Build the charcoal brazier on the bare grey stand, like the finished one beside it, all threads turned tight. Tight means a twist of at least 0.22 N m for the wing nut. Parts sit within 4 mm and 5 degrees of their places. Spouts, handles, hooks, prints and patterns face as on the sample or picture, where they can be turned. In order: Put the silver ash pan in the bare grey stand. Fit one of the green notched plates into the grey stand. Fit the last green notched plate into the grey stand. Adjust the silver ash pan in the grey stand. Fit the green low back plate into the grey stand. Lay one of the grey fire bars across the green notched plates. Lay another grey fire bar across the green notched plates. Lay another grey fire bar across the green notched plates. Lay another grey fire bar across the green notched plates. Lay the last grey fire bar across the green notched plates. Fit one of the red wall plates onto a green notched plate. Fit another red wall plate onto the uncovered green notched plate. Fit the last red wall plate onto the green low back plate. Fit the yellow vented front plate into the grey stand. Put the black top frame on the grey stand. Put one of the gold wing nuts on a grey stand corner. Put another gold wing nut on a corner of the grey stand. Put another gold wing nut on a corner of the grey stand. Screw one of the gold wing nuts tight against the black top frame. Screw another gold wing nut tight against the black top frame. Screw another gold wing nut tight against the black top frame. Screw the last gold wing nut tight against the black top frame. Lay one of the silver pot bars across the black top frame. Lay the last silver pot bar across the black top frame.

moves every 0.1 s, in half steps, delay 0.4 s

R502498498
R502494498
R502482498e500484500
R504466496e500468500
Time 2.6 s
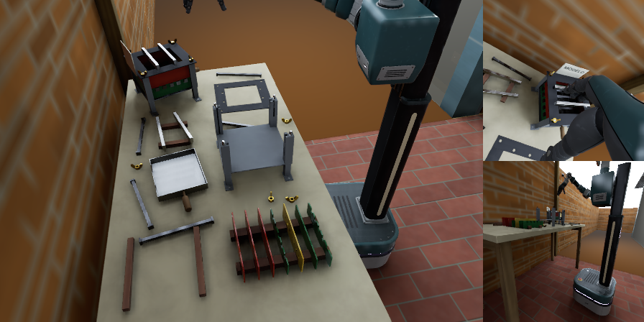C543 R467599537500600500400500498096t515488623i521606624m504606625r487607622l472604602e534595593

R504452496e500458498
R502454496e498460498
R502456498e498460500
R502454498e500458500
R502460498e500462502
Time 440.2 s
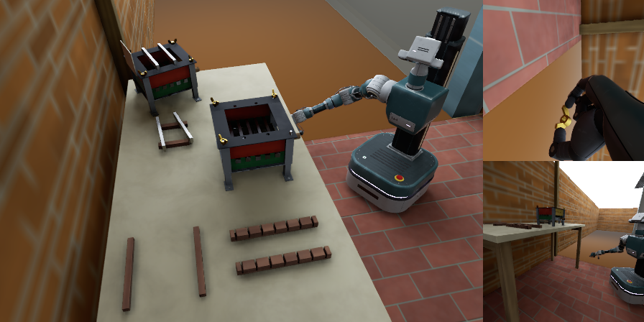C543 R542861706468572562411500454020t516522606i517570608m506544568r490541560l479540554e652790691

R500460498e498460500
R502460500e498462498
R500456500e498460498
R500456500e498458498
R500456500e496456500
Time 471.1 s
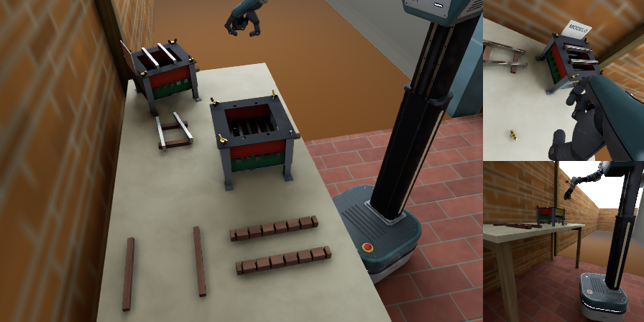C543 R497623532500600500403500524023t516521606i516573607m506544574r491541566l479539560e560549595

Rt501504500
Rt500501500m499500500l500500499
Rl501500500
Rt500499500i500499500
Rt500502499i500497499m500500498r500500498l500500499
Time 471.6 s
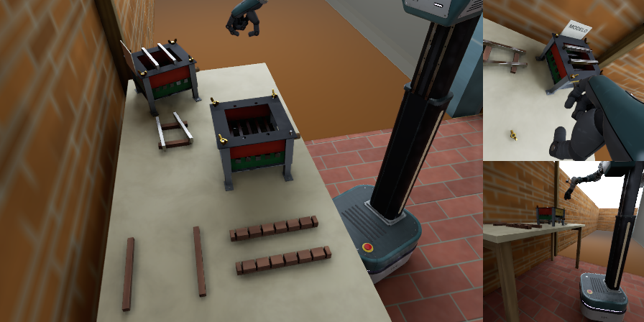C543 R497623532500600500403500524018t516523606i517569607m507544574r490541566l479539560e560549595

Rt501500500i499500500m501500500r501500500l500499500
Rt500503499i500498499m500500499r500500499l500500499
Rt501501501i500501501m500500501r500500501l500500501
hold
Rt500500501
hold
R504500496498500500500
R507504489492502497500
R512508479484506495500
R517514469477510490500e500502502
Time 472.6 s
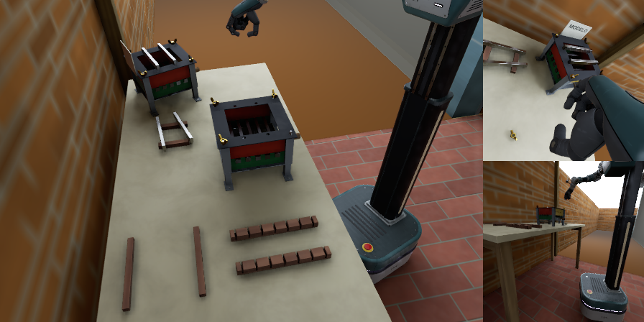C543 R497623532500600500403500524014t517526607i517567608m506543574r490540566l478539560e560549595

R523518458467512485500e500504500
R526520446459518483500e500506502
R531518434452524478500e496510498
R534512426444530473500e498508500
R535504421436536467500e498512498
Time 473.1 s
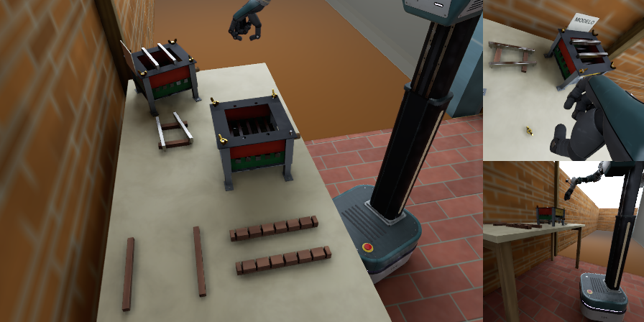C543 R499625526506599486405509528014t517526607i517567608m506543574r490540566l478539560e560550595

R531494416431544462500e500508502
R525484416427552456500e498512500
R517472419422558448500
R504462426418564441500
R487452437417572435500
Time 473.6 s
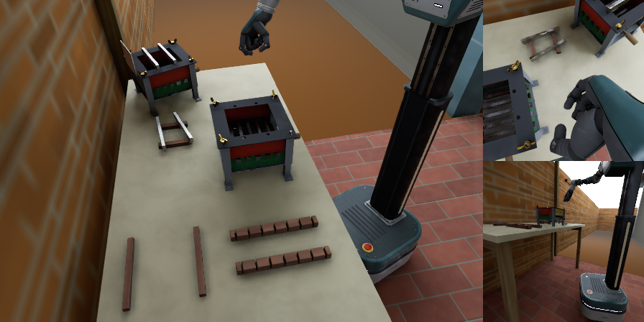C543 R508628506517576437421549538014t517526607i517567608m506543574r490540566l478539560e559554595

R472450454415578429500
R454452476414582423500
R440462499412586419500
R428476522413590415500
R424494546411592413500
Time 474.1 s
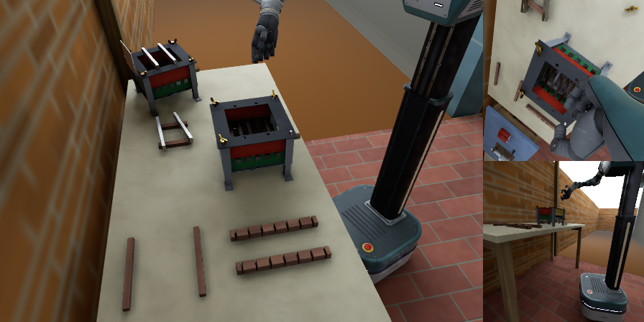C543 R507616485487508401480597511014t517526607i517567608m506543574r490540566l478539560e559560595

R426514566409594414500
R441532582408592416500e512532503
R459542581412588421500e508520503
R480546571418580425500e506510502
R495542558419572433500e506506502
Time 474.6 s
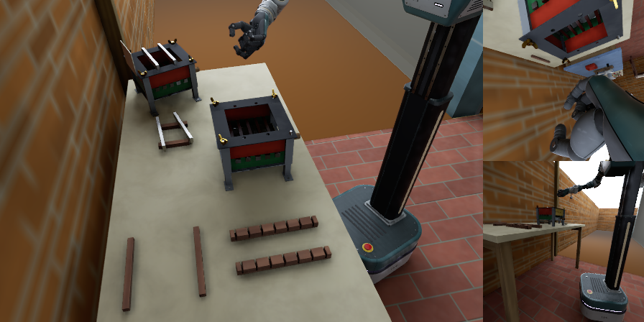C543 R485609494412485455525565428014t517526607i517567608m506543574r490540566l478539560e561565596

R504534548421570439500e504500502
R509526541422572444500e502500502
R511518537426572450500
R513512533433572456500e500500500
R520512532443568459500
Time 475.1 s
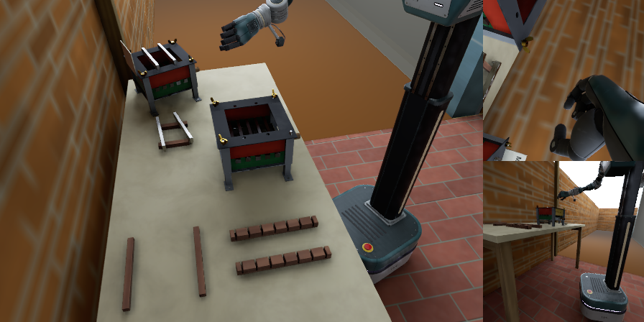C543 R477622514409538515481494402014t517526607i517567608m506543574r490540566l478539560e563570596

R524510526451564464500e500500500
R528510520457560466500e500502500
R531508517462554469500e502500502
R531506515470548472500e502500502
R531502513478540474500e502502500
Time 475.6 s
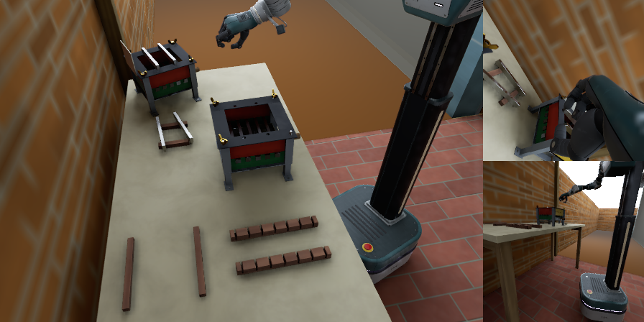C543 R482630526456588519415466460014t517526607i517567608m506543574r490540566l478539560e563570597

R529498508484532479500e502496502
R529496508489524481500e504498502
R526492506495518484500e502498502
R522492504499512486500
R516492501499508490500
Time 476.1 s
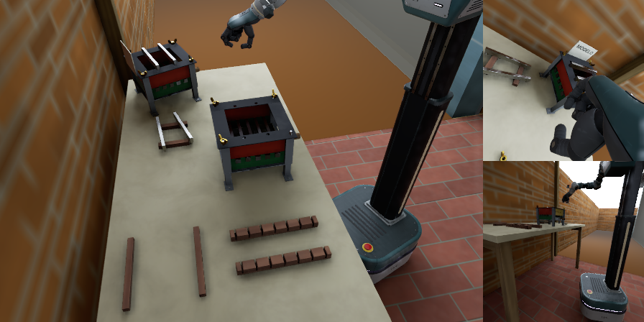C543 R491632530486599503401486510014t517526607i517567608m506543574r490540566l478539560e563571597

R510494501498504494500
hold
R504498498
hold
hold
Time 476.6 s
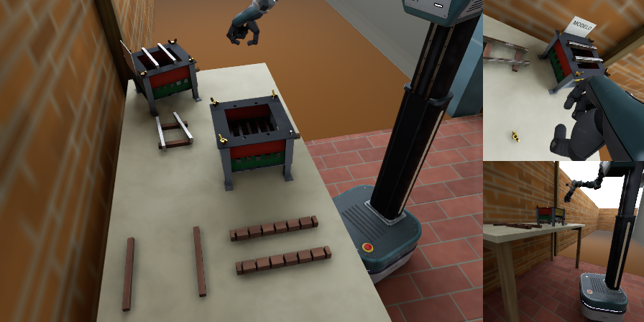C543 R496631531499600500403499523014t517526607i517567608m506543574r490540566l478539560e564570597

hold
R502520498
R502542500e496510494
R502566498500502500500e507552493
R502582496
R504594496
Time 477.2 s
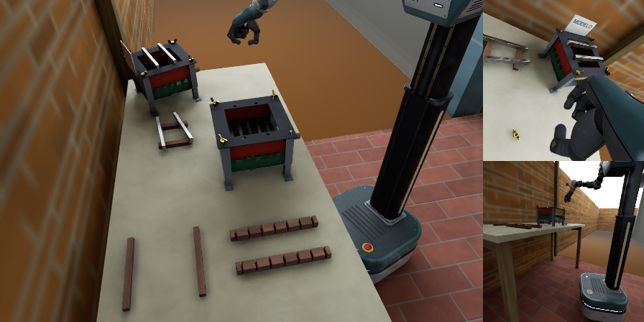C543 R497630531500600500403500524014t517526607i517567608m506543574r490540566l478539560e564571597

R504596498
R504596498
R502596498
R502596498
R502596498
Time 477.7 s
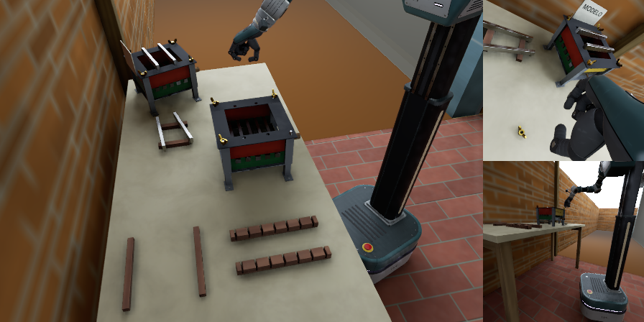C543 R497649532500600500403501525014t517526607i517567608m506543574r490540566l478539560e566584595

R502590498
R504584500e512544475
R504566500e508532479
R502544500
R502520500
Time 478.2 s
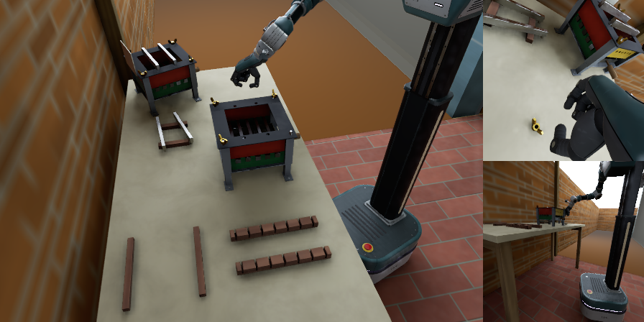C543 R497676531501600500403501524014t517526607i517567608m506543574r490540566l478539560e572603588

R504506498
hold
R502498500
hold
hold
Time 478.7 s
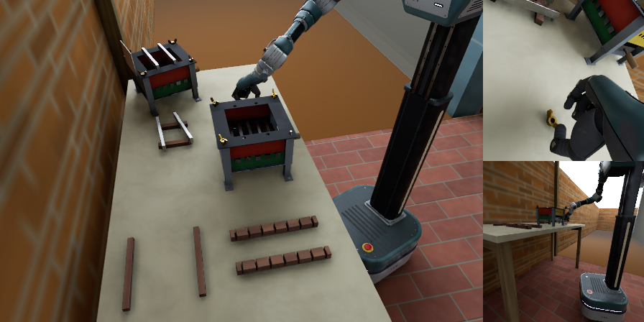C543 R497691531501600500403501524014t517526607i517567608m506543574r490540566l478539560e574612583

R502498500
R502498502
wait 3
R504510496
R504522494500500502500
R504528494
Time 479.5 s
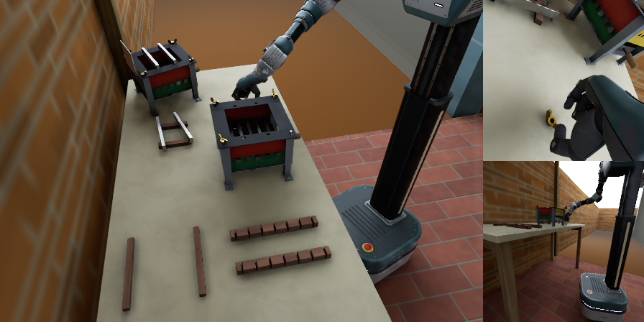C543 R497691532500600500403500524014t517526607i517567608m506543574r490540566l478539560e574611583

R504530496
R502528500
R502524498
R502512498
R504504498
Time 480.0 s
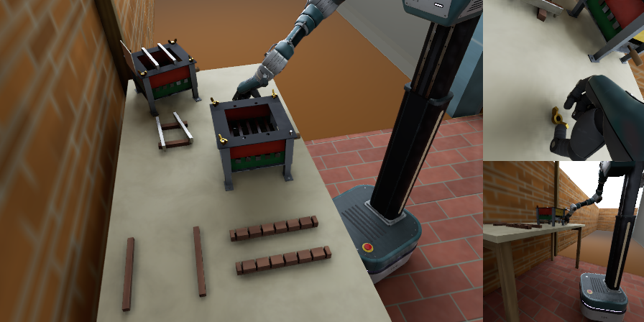C543 R497695531500600500403500524014t517526607i517567608m506543574r490540566l478539560e575614581

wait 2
R504500498t500505499i500495500
R506498498
Rt500505500i500495500
Ri500495500
Ri500495500
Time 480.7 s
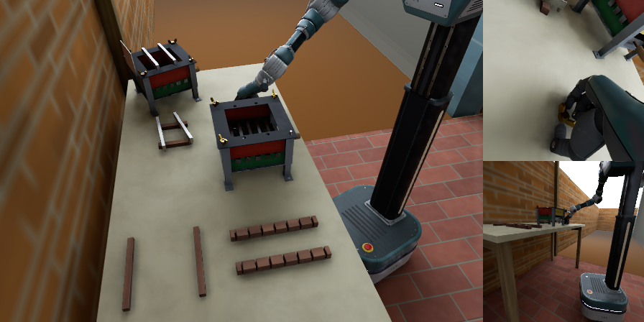C543 R497700531499600500403500524014t517527607i517567608m506543574r490540566l478539560e576617579

Rt500501500i500495500
Rt500498499i500499499
Rt501500499m500500498r500500498l501500498
Ri500500499m500500497r500500497l501500497
Rt500503499i500497499m500500497
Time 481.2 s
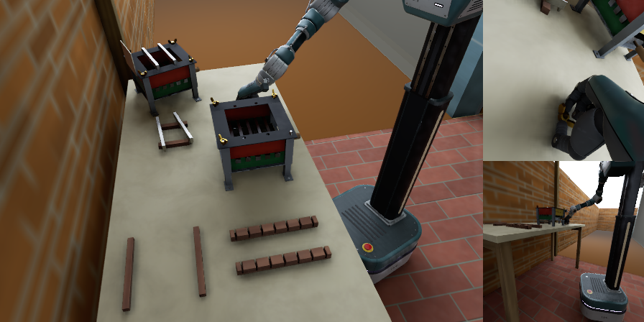C543 R498700531500600500403500524005t517532607i518561608m506543574r490540566l478539560e576617579

Rm500500497r500500497l500500498
Rm500500497l500501498
Rr500501498
hold
hold
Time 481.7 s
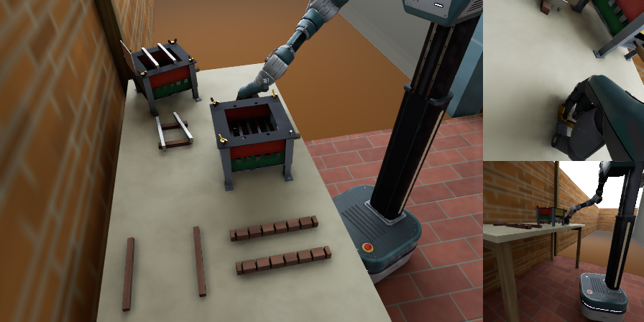C543 R498700531500600500403500524004t518532606i518559607m506543571r490540564l479539557e576617579

hold
hold
R504500498
hold
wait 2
R502476496
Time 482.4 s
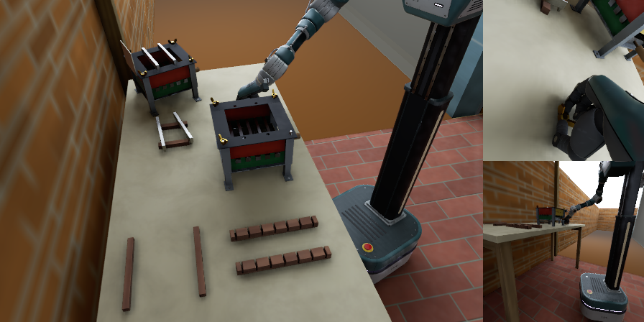C543 R498700531500600500403500524003t517533606i518559608m506543568r490541561l479540555e576617579

R505452492500498500500
R510428479500492500500e484464527
R515416465500488500500e480460526
R520410451500486500500e478466518
R523412442500484500500e479474510
R523414434500480500500
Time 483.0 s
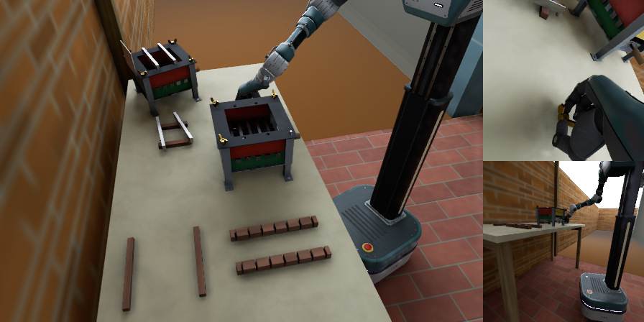C543 R498696530500600500403500524003t517533606i518559608m506543568r490541561l479540555e576615581

R526418430500480500500
R526422428500478500500
R526424428500478500500
R526424428500478500500
R528424426500478500500
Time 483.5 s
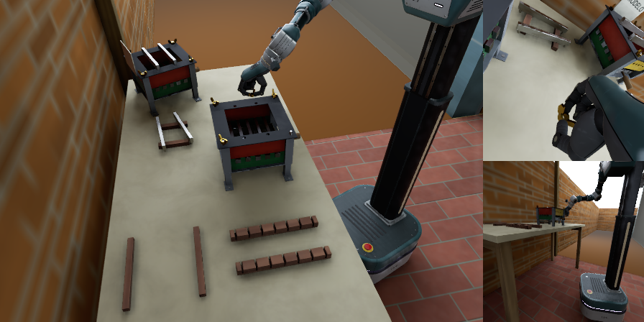C543 R502675519499600500401499512003t517533606i518559608m506543568r490541561l479540555e571607584

R531436420500476498500
R531452412498474498500e468522447
R534474404498472500500e471528439
R536494399500472500500e477534432
R538504397500472500500e482534428
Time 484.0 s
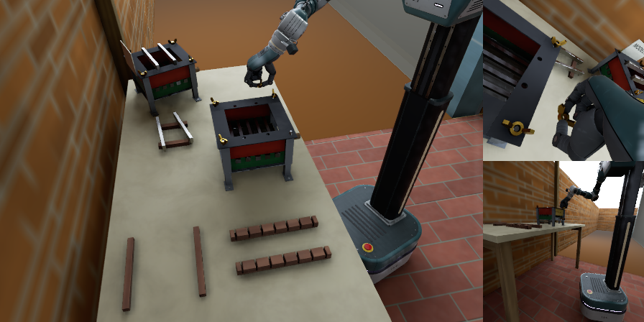C543 R510652497499600500401499490003t517533606i518559608m506543568r490541561l479540555e564609578

R538508397498470500500
R536510399498470500500
R536510401498470500500
R536512403498472500500
R533514408500474500500
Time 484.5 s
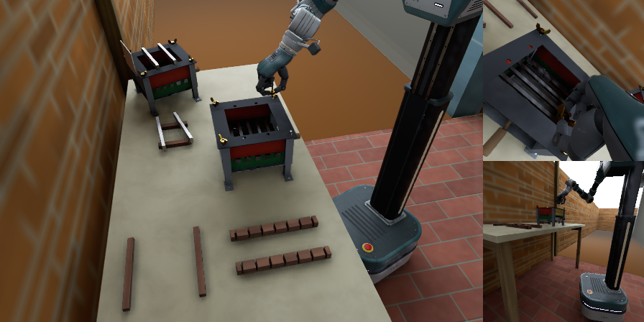C543 R518646472500600500406500465003t517533606i518559608m506543568r490541561l479540555e556617560

R528514428500478502500
R520512451498484502500
R512506477
hold
R502500500
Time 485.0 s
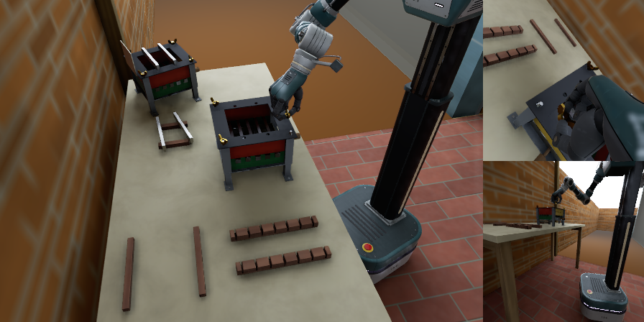C543 R527650445501600500419501441003t517533606i518559608m506543568r490541561l479540555e554624540

hold
hold
hold
R500502498500504502500
R498504498500506502500
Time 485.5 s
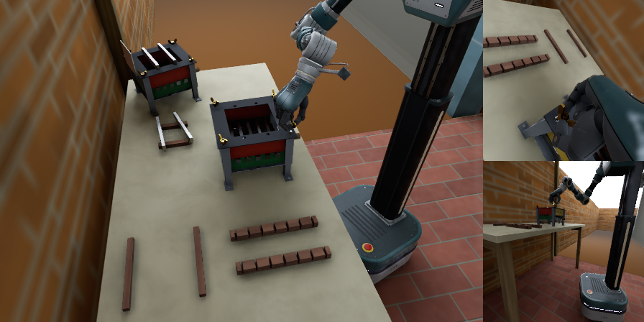C543 R530652439500600499423500436003t517533606i518559608m506543568r490541561l479540555e554625535

R498506498500508504500
R496508500500508504500
R500514500500506502500
R500518498500504502500t501500500
R502520498
R502518498e498500504
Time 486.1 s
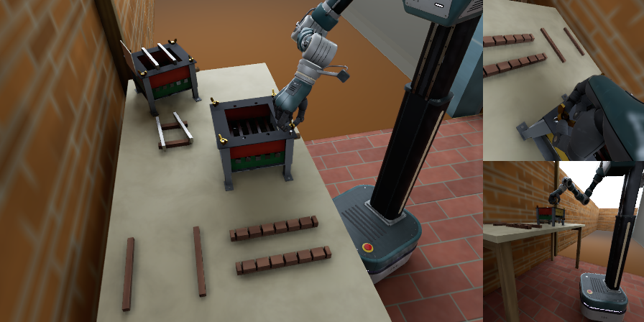C543 R529653438499600499421498439003t517533606i518559608m506543568r490541561l479540555e555625535

R502512500
R502504500
hold
hold
R502502500502506500500
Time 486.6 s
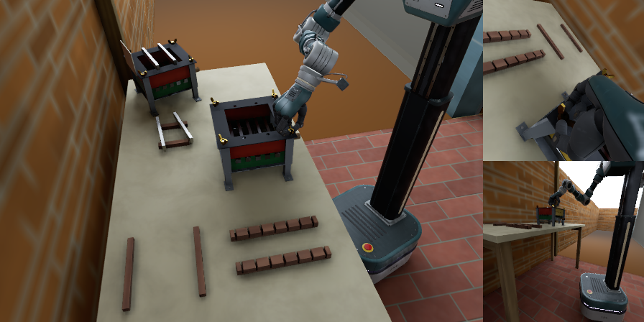C543 R528658438497600499419497441003t518532606i518559607m506543568r490541561l479540555e557627535

R502502500502514500500
R502502500500520500500
R502502500500522500500
R502502500500520500500
R502502500500516500500
hold
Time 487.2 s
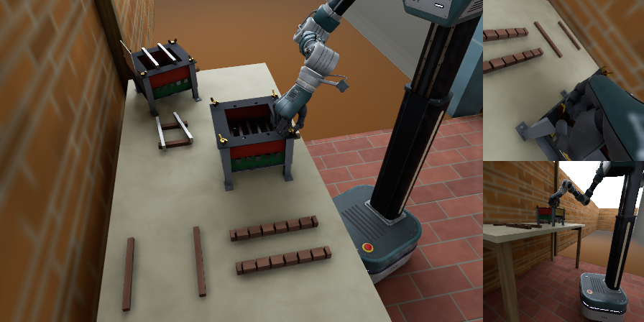C543 R528658438497600499417497444003t518532606i518558607m506543568r490541561l479540555e557627534

R502502500502504500500
hold
hold
Rt499501500
Rt500501500i500499500
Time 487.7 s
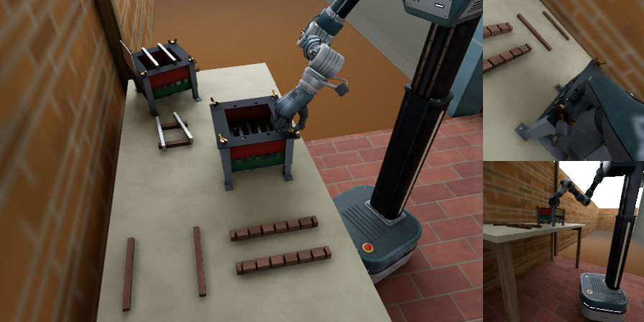C543 R528658439497600499409497458004t518532606i518558607m506544568r490541561l479540555e559629531

Rt500499500i500501500
Rt501498500
Rt501497500i500502500
Rt500497500i499503500
Rt499494501i499507500m500500502r500500501l500500501
Rt499496500m500500503r500500502l500500502
Rt499499500m500501505r500499503
Ri500502500m500502506r500499503l500500502
Rm500501506r500500502
